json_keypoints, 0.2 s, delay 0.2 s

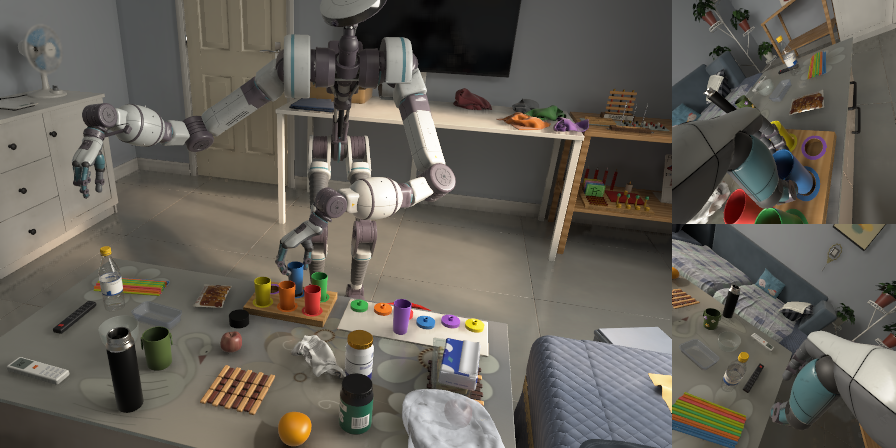R 520 -852 354, 7 -1 -100, 96 -25 7, 27, tips 21 25 153, 22 90 154, 9 54 93. L 629 -191 126, 1 -1 -100, -40 92 -1, 45, tips 21 -23 153, 30 -89 155, 6 -89 154. Camera 2145 -167 967, -91 7 -41, 6 100 3
{"right": {"points": [511.5, -850.5, 473.6, 497.6, -846.0, 352.2, 542.6, -857.8, 355.6], "thumb": [21.3, 25.4, 153.3], "index": [22.0, 90.4, 154.5], "middle": [8.7, 54.3, 92.8]}, "left": {"points": [628.0, -190.0, 245.5, 615.7, -160.9, 125.3, 641.7, -220.4, 125.7], "thumb": [21.4, -23.3, 152.8], "index": [30.2, -88.6, 155.0], "middle": [6.4, -88.7, 154.3]}}

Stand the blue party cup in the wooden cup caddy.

{"right": {"points": [511.4, -850.5, 473.7, 497.5, -846.1, 352.3, 542.4, -857.8, 355.7], "thumb": [21.5, 25.7, 153.0], "index": [21.8, 90.0, 154.4], "middle": [8.6, 53.6, 92.4]}, "left": {"points": [627.6, -190.8, 227.7, 618.4, -168.5, 107.6, 638.5, -214.4, 107.9], "thumb": [21.9, -33.4, 151.2], "index": [29.9, -82.0, 153.9], "middle": [6.6, -85.5, 153.4]}}
